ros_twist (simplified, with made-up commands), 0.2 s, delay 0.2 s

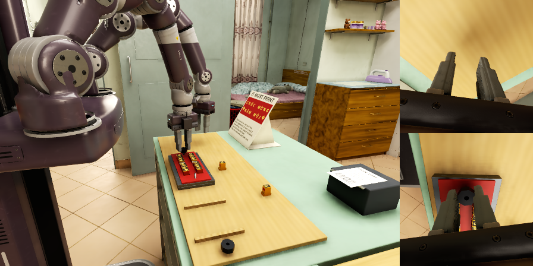R 342 83 65, 0 0 -100, 98 22 0, 24. L 455 240 74, -1 1 -100, -66 75 1, 33. Base. Camera 204 -662 375, 25 91 -32, 97 -26 0

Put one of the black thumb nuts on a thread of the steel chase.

right_twist: {linear: {x: -0.002, y: 0.002, z: -0.005}, angular: {x: 0.00, y: 0.00, z: 0.00}}
right_gripper: {position: 0.000}
left_twist: {linear: {x: 0.000, y: 0.000, z: 0.000}, angular: {x: 0.00, y: 0.00, z: 0.00}}
left_gripper: {position: 0.033}
cmd_vel: {linear: {x: 0.000, y: 0.000}, angular: {z: 0.00}}
